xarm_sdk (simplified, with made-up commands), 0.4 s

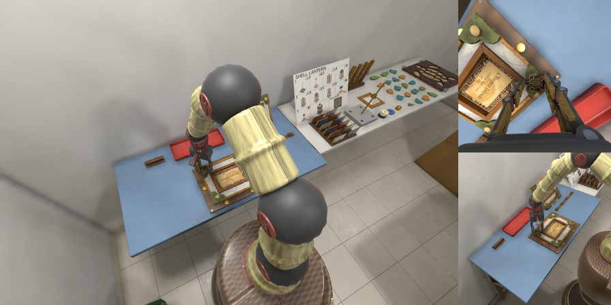R 530 -3 56, 0 0 -100, 76 65 0, 47. Base. Camera 34 155 899, 50 -30 -81, -52 -86 0
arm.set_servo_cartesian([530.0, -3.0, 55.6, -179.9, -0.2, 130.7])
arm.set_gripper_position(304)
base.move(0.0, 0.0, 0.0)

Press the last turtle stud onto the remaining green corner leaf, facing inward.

arm.set_servo_cartesian([530.9, -3.8, 57.0, -179.9, -0.1, 130.7])
arm.set_gripper_position(242)
base.move(0.1, 0.0, 0.0)
